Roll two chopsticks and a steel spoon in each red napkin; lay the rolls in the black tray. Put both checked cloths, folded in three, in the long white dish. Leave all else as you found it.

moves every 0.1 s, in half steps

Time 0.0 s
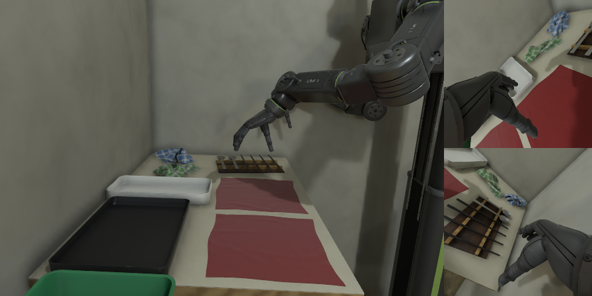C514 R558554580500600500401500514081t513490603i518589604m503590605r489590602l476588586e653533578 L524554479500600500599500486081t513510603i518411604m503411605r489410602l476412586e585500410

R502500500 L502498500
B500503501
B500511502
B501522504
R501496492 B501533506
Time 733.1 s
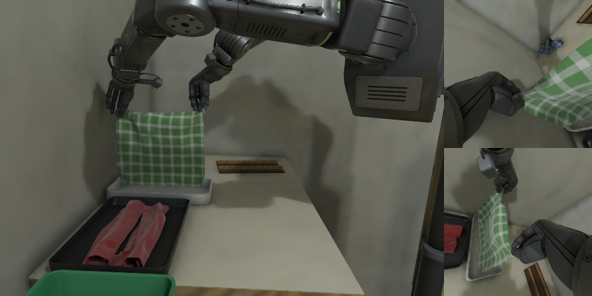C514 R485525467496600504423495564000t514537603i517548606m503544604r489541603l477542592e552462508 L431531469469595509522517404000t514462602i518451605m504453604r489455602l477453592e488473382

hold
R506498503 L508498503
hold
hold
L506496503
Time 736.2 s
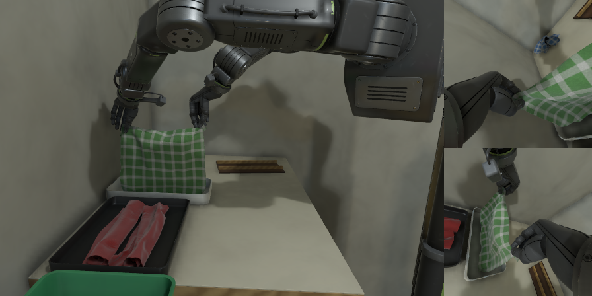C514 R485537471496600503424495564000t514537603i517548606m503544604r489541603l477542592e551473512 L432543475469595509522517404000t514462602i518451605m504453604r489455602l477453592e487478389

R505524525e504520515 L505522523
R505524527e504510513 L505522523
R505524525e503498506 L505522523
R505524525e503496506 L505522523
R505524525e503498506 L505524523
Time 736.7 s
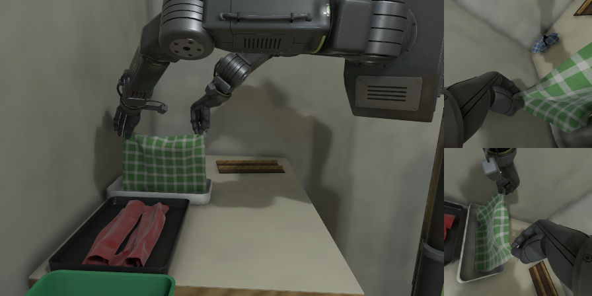C514 R485543476496600503424495564000t514537603i517548606m503544604r489541603l477542592e552474514 L432549479469595509522517404000t514462602i518451605m504453604r489455602l477453592e486481395

R503522525e503500506 L507524523
R505522525e503502506 L505522523
R503522525e503504506 L507522523
R505522525e505510511 L505520523
R503522525 L505522523
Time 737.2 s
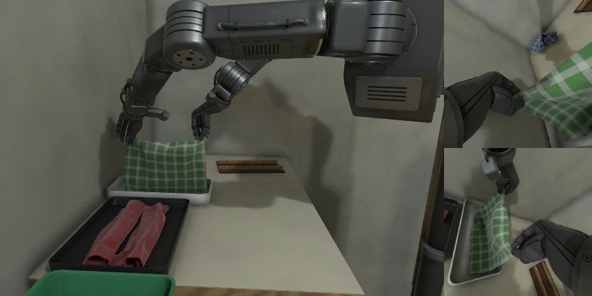C514 R485548481496600503424495564000t514537603i517548606m503544604r489541603l477542592e553475516 L432554484469595509522517404000t514462602i518451605m504453604r489455602l477453592e487486400

R505522525 L505520523
R503520523 L506518521
R504516519 L506516517
R504514517 L506512515
R504510513 L504508513
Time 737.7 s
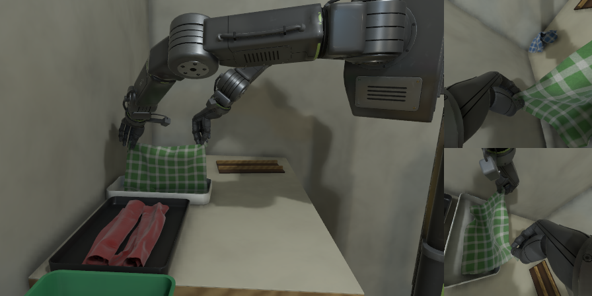C514 R485553486496600503424495564000t514537603i517548606m503544604r489541603l477542592e554477519 L432558489469595509522517404000t514462602i518451605m504453604r489455602l477453592e488490405

R505506509 L505506509
R503502504 L505502505
hold
hold
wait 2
R504500500 L506500501
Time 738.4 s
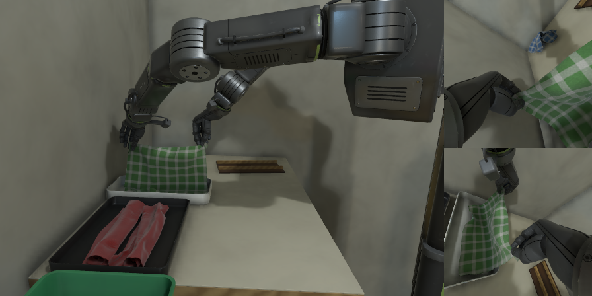C514 R485554487496600503424495564000t514537603i517548606m503544604r489541603l477542592e554478519 L432559490469595509522517404000t514462602i518451605m504453604r489455602l477453592e488491407

L506504501
R502502500 L506510501
L506514501
R502502498 L506518503
R502504498 L506520503500498502500
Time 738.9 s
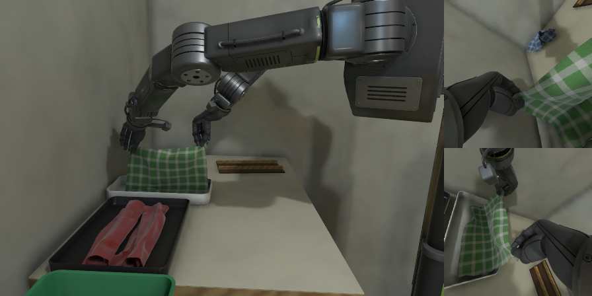C514 R485554487496600503424495564000t514537603i517548606m503544604r489541603l477542592e554478519 L432562490469595509522517404000t514462602i518451605m504453604r489455602l477453592e489493408

R502506498 L506524503
R502510498 L506524501
R502514498 L506522499
R502516496 L506522497
R503518492 L505522491
